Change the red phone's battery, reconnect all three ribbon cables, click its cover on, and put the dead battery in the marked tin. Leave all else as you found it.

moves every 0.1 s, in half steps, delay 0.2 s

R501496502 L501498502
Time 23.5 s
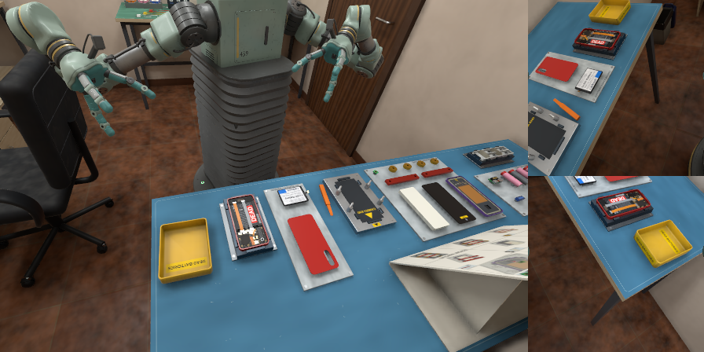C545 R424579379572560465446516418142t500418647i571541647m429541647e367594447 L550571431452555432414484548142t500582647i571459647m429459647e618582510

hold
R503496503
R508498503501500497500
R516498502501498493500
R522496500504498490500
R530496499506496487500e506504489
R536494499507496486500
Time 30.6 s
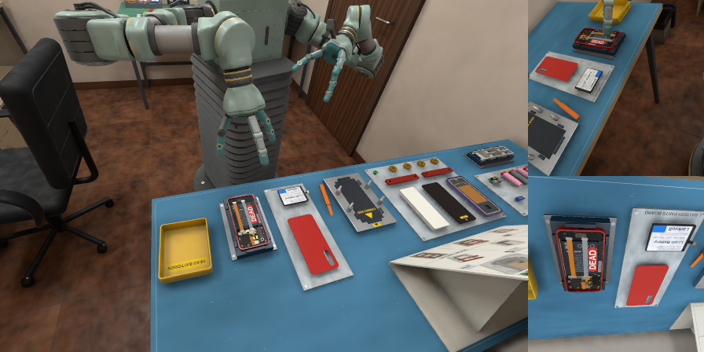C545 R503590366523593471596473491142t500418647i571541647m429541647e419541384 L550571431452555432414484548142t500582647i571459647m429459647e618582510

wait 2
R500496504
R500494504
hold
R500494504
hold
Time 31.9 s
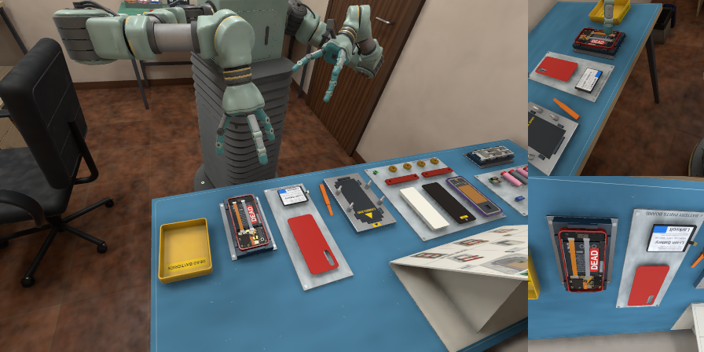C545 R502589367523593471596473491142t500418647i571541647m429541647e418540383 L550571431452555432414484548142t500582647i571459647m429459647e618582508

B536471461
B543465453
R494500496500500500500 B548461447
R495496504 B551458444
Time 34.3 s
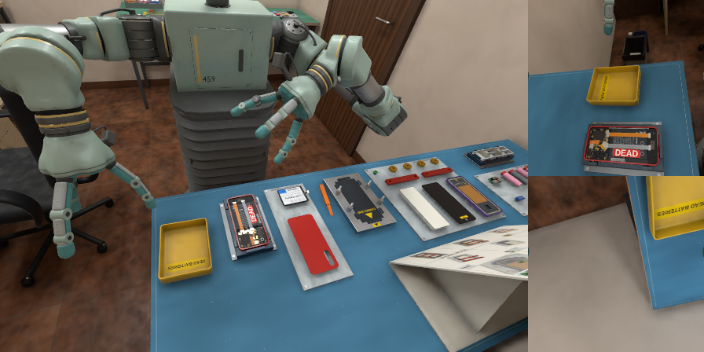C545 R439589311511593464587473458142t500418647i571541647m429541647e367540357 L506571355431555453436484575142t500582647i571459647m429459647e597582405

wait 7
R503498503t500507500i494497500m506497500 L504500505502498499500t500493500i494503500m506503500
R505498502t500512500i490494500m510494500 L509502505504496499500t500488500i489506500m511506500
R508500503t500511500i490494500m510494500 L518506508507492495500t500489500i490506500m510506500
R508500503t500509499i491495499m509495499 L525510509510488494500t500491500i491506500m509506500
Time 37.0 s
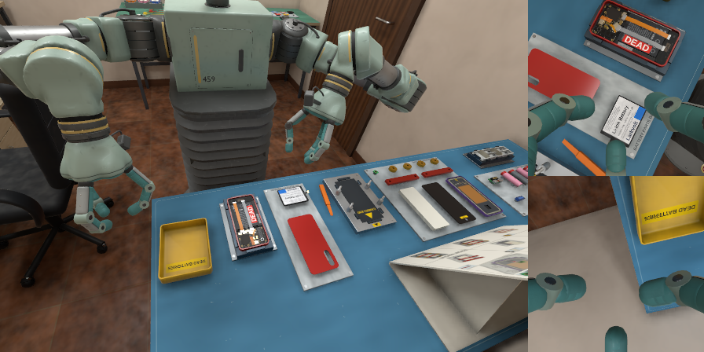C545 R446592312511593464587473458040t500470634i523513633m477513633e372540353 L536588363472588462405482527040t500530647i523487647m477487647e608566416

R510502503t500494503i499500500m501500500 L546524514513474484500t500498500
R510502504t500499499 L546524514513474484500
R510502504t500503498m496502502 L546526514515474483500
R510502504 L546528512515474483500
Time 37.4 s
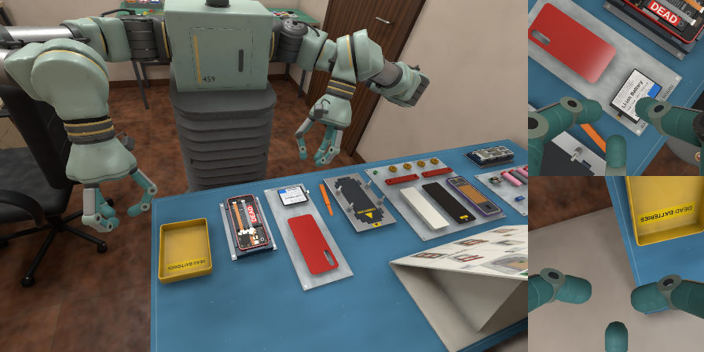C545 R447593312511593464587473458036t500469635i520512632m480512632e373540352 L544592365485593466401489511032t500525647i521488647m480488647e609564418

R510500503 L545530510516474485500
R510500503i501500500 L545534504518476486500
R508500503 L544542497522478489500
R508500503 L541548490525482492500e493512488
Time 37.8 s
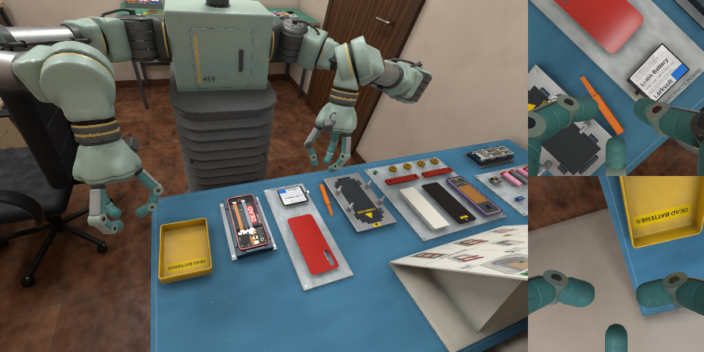C545 R449593312511593464587474458036t500474633i522513633m478513633e375540351 L552598366498596473400497496033t500525647i522488647m479488647e610562418

R508500503 L534554482525486497500e489520483
R508500503 L525556475526492500500e483528474
R507500501 L517552472523496504500e483524474
R507500501 L511546474521498504500
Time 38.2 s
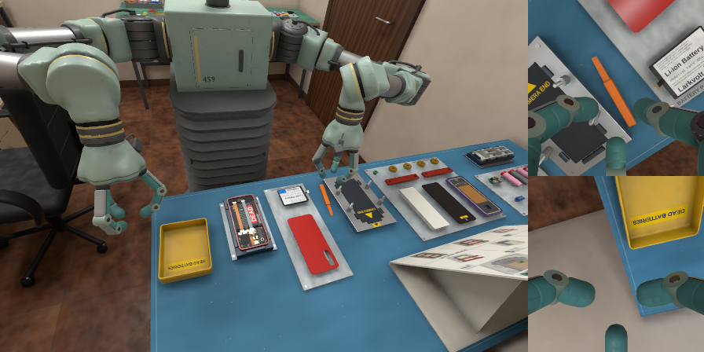C545 R451594313511593464587474458036t500474633i522513633m478513633e376540351 L559607364503599488401501487033t500525647i522488647m479488647e608564416

R506500504 L508536477515500505500
R506500504 L507526484512500502500
L503514492
L501504497503500501500
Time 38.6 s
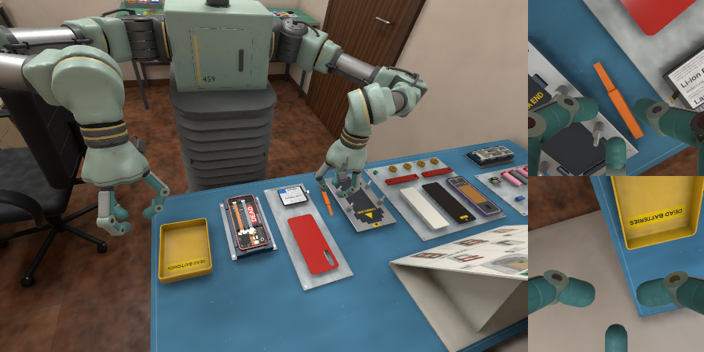C545 R452594313511593464587474458036t500474633i522513633m478513633e377540350 L561614360500600499401500486033t500525647i522488647m479488647e606567413

hold
L498498501
hold
hold
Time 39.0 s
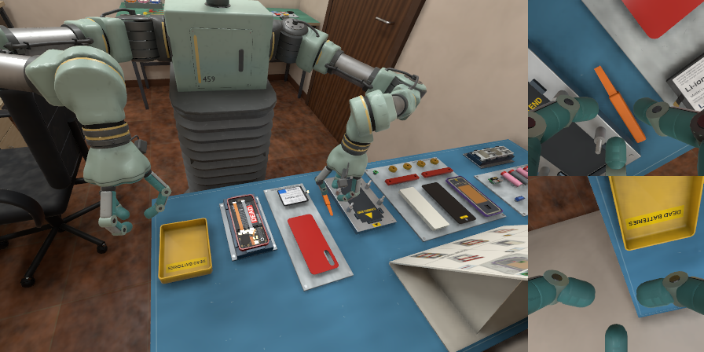C545 R452594313511593464587473458036t500474633i522513633m478513633e377540350 L561615359500600500401500486033t500525647i522488647m479488647e606567412

hold
hold
L499494503
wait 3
L499498503
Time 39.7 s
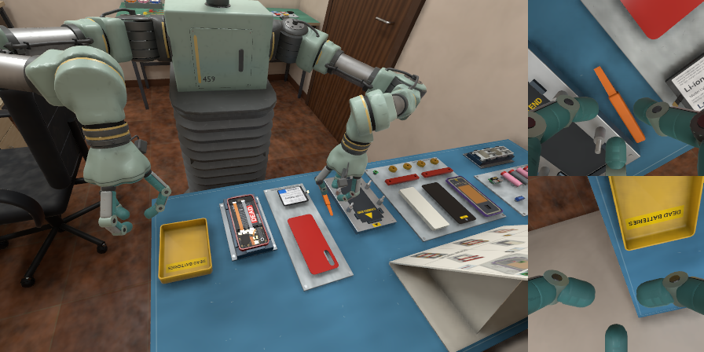C545 R452594313511593464587473458036t500474633i522513633m478513633e377540350 L561615359500600500401500486033t500525647i522488647m479488647e606567412

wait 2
L501506508500496500500
L502516516500494500500
L504534526500490500500
L505548528500488500500
L505556524
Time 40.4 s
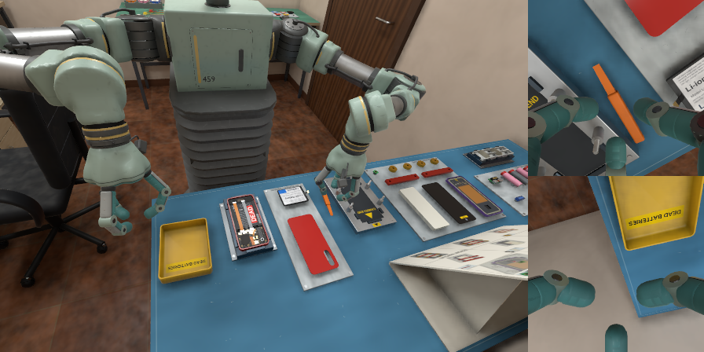C545 R452594313511593464587473458036t500474633i522513633m478513633e377540350 L561617361500600500401500483033t500525647i522488647m479488647e606569414

L503552514
L500542506
L499528503
L496516500
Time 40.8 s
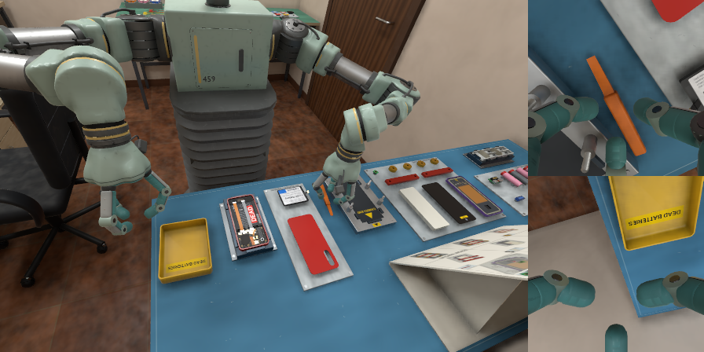C545 R452594313511593464587473458036t500474633i522513633m478513633e377540350 L562626364500600500402500480033t500525647i522488647m479488647e607574417

L493506499
R501498502 L488506498m498499500
L486506497
L485506495m497499501
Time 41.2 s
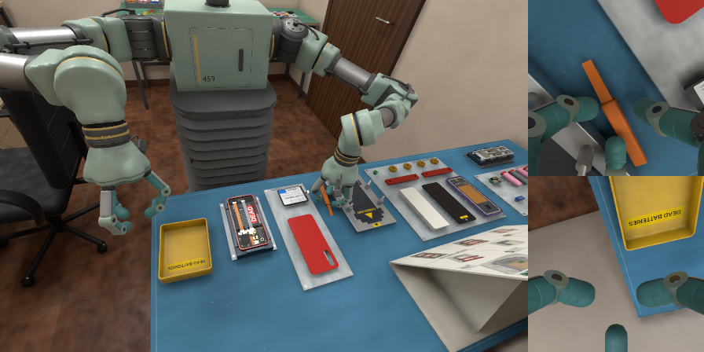C545 R452594313511593464587473458036t500474633i522513633m478513633e377540350 L561628364500600500402500479032t500525647i522488647m480488646e606575417

L486504497m497499502
Lm496500503
L494504500
hold
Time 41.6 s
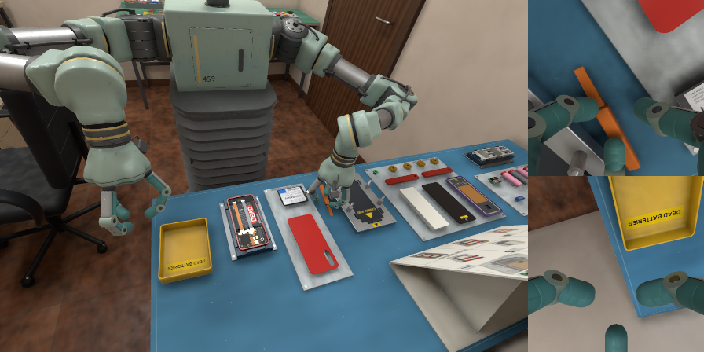C545 R452594313511593464587473458036t500474633i522513633m478513633e377540350 L559628363500600501402500479033t500525647i522488647m480487645e605575415

Lm495500503
Lm495499503
hold
Lm495498503
Lm494498503
hold
Lm494497504
hold
L500504504497498499500m494497504
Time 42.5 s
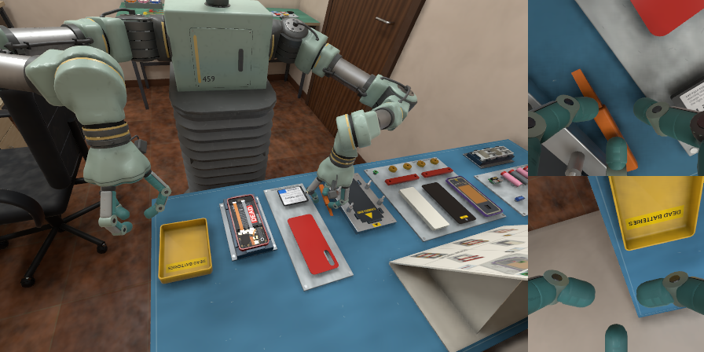C545 R452594313511593464587473458036t500474633i522513633m478513633e377540350 L558628363500600500402500479033t500525647i522488647m479489646e605575415

L501502504495496498500
L503496503491490493500m493496503
L506490504485484489500
L509486505480476487500
L513486506477468485500e508490510
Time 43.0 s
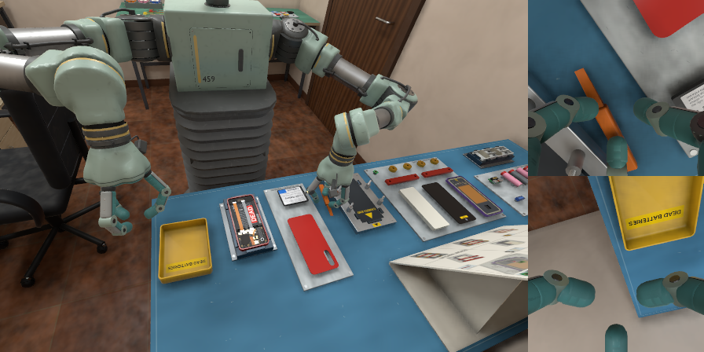C545 R452595313511593464587473458036t500474633i522513633m478513633e377540350 L559627362503600497403502475034t500525647i522488647m477488648e605575415

L515486505475462486500m498498500e507484508
L514488503475460486500m503501498e507474501
L515490505477460485500m505502498e506470498
L515490505478462487500m504502498e505468496
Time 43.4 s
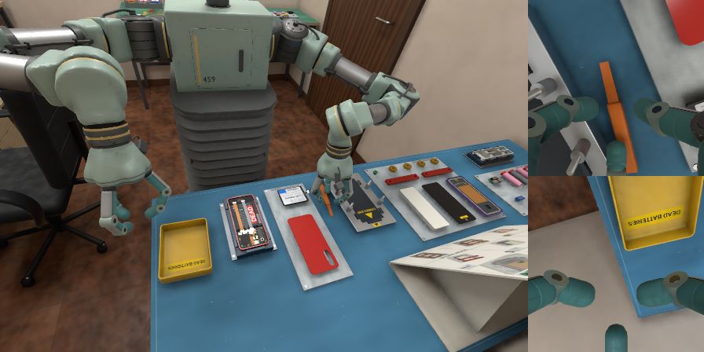C545 R452594313511593464587473458036t500474633i522513633m478513633e377540350 L561625363513598485411505456037t500525647i522488647m474485649e607573417

L512494504480468488500e501476493
L510502503486476491500m502501499e499486492
L506510504491484495500e497494493
L503514503e499498496
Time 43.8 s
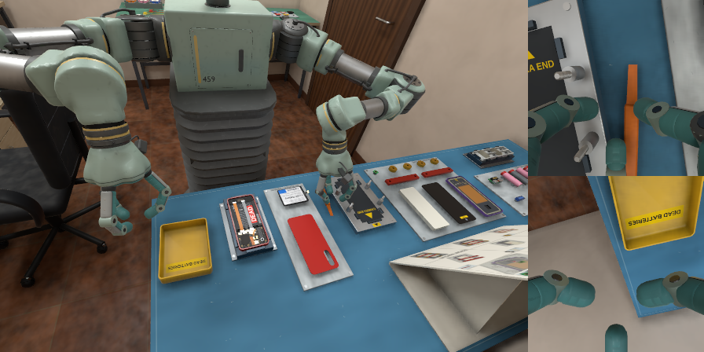C545 R452594313511593464587473458036t500474633i522513633m478513633e377540350 L564625363524594477421505438034t500525647i522488647m478487647e608568416

L501514502e499500498
hold
hold
L496500501
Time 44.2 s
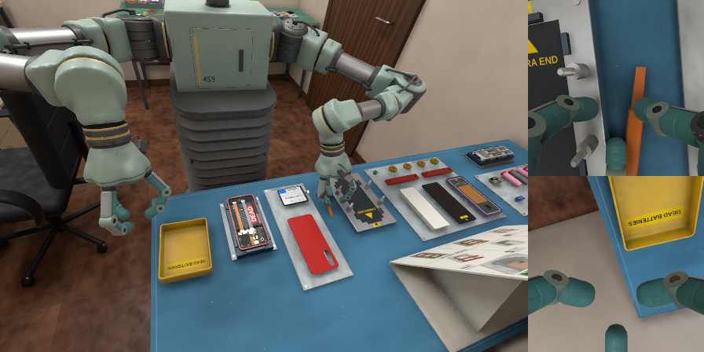C545 R452594313511593464587473458036t500474633i522513633m478513633e377540350 L565627363526594477424505435034t500525647i522488647m478487647e608568416

L494498500e496490489
L488498498e493488483
L486498497e495484483
L486498497e493486481
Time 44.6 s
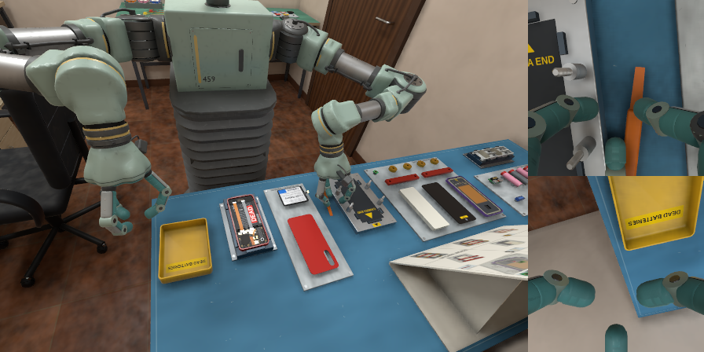C545 R452594313511593464587473458036t500474633i522513633m478513633e377540350 L564627363526594477424505436033t500525647i522488647m479487646e607567415

L487498499m499500500
L489498500
L491498499
hold
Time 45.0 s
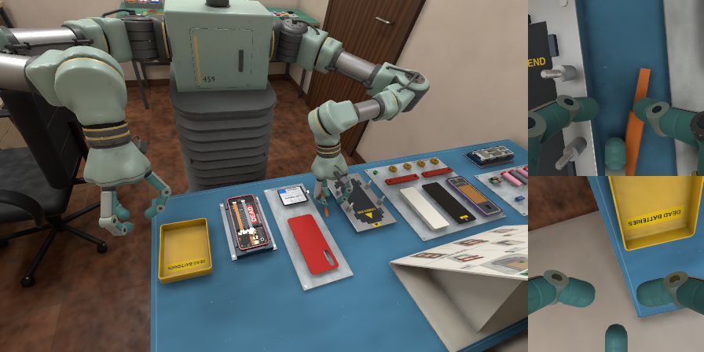C545 R452594313511593464587473458036t500474633i522513633m478513633e377540350 L562627362526594477424505436033t500525647i522488647m479487646e606565412

hold
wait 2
L499496503500504500500
L500494504503508501500
L500492504509516505500
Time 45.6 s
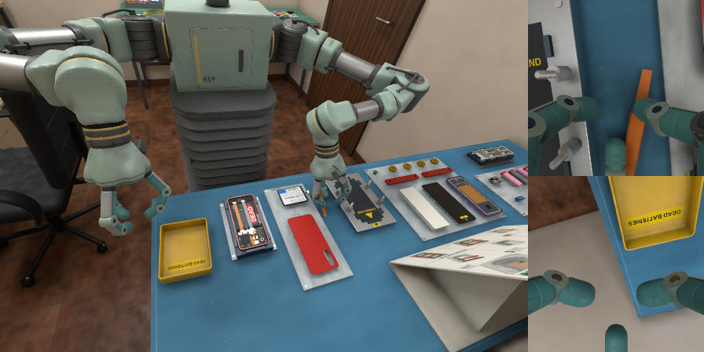C545 R452594313511593464587473458036t500474633i522513633m478513633e377540350 L561627362526594477424505436034t500525647i522488647m478487646e606565412

L498490505514524507500
L498490505518532512500
L496492506520536513500
L497496508520538513500
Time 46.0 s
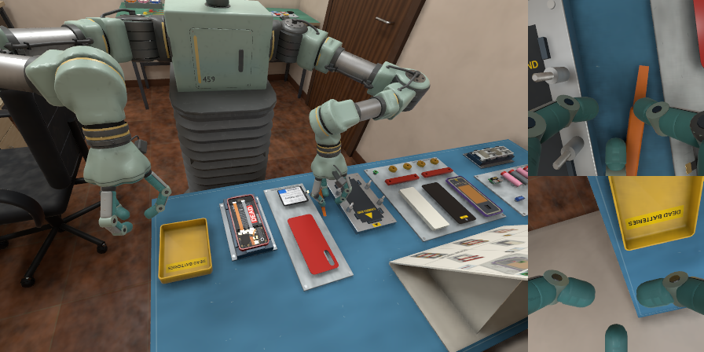C545 R452594313511593464587473458036t500474633i522513633m478513633e377540350 L561627362521596479418506444034t500525647i522488647m478487646e607563414

L496498506520538513500
L496500506520538513500
L496500506520538513500
L496502506520534512500
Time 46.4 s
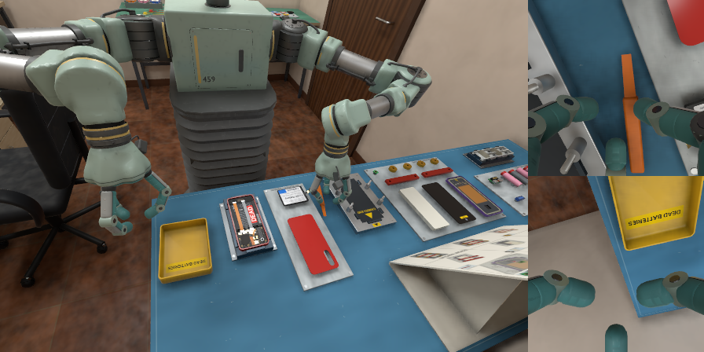C545 R452594313511593464587473458036t500474633i522513633m478513633e377540350 L560626363510599488407505464034t500525647i522488647m478487646e608562416

L496502506517530510500
L495506504512520508500
L497512503507512506500
L499516503
